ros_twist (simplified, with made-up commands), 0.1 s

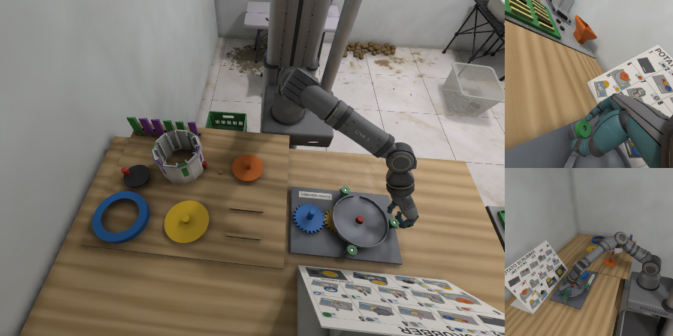R 526 322 904, 0 0 -100, 88 48 0, 23, tips 13 15 105, 13 64 105, 5 37 62. Base. Camera 830 -87 1621, -53 -4 -85, -8 100 0

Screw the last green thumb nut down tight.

twist: {linear: {x: 0.040, y: 0.003, z: -0.008}, angular: {x: 0.00, y: 0.00, z: 0.00}}
gripper: {position: 0.023}
thumb: {thumb_x: 0.000, thumb_y: 0.000, thumb_z: 0.000}
index: {index_x: 0.000, index_y: 0.000, index_z: 0.000}
middle: {middle_x: 0.000, middle_y: 0.000, middle_z: 0.000}
cmd_vel: {linear: {x: 0.000, y: 0.000}, angular: {z: 0.00}}
